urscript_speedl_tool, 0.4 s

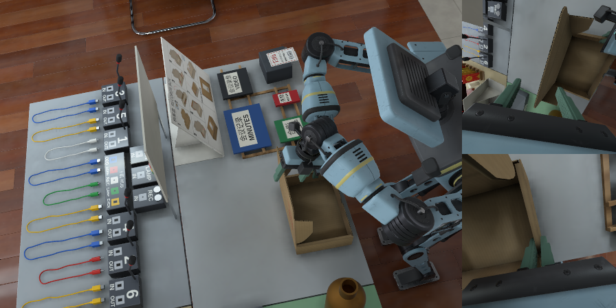R 138 1572 941, -13 99 -1, -16 -1 99, 9. L 40 1291 764, -38 92 -7, 91 38 16, 71. Base. Camera 2407, -8 83 55, 99 10 0

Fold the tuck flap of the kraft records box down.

speedl(in_tool([0.000, 0.000, 0.000, 0.00, 0.00, 0.00]), a=5) # right
rq_move(255) # right
speedl(in_tool([-0.001, 0.075, 0.124, -0.03, -0.01, 0.00]), a=5) # left
rq_move(196) # left
set_base([0.000, 0.000, 0.000])
